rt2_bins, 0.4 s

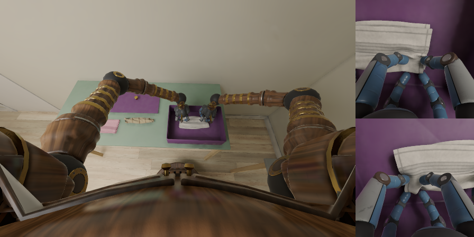R 608 -243 835, 2 9 -100, 73 68 7, 39, tips 0 -30 180, 28 0 179, 0 28 179, -28 0 179. L 615 -47 833, 1 -9 -100, -69 72 -7, 42, tips 0 32 179, 34 1 180, 0 -29 179, -27 0 179. Base. Head 0 62. Camera 103 -2 1785, 46 0 -89, 0 -100 0

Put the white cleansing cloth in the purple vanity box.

0 127 128 137 126 123 128 201 128 130 127 128 128 128 128 129 128 127 128 128 127 128 137 128 123 128 220 128 120 125 116 127 123 128 136 124 137 128 125 128 128 128 128 128
